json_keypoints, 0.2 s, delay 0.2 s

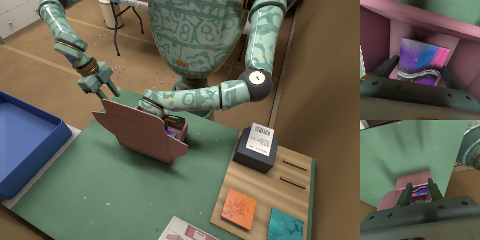R 450 -148 950, -2 38 -92, -100 -6 0, 40. L 477 48 836, 1 1 -100, 100 5 1, 107. Base. Camera 779 269 1474, -53 -23 -81, -42 91 1
{"right": {"points": [453.1, -193.9, 1061.1, 480.2, -146.6, 950.1, 420.2, -150.0, 950.3]}, "left": {"points": [475.4, 47.3, 956.1, 539.8, 51.4, 836.7, 413.4, 44.5, 835.4]}, "base": [0.0, 0.0, 0.000]}

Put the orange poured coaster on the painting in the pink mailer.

{"right": {"points": [453.0, -193.7, 1061.2, 480.2, -146.4, 950.1, 420.2, -149.8, 950.3]}, "left": {"points": [472.8, 48.5, 1031.5, 538.5, 52.7, 912.1, 409.1, 45.8, 911.0]}, "base": [0.0, 0.1, 0.000]}
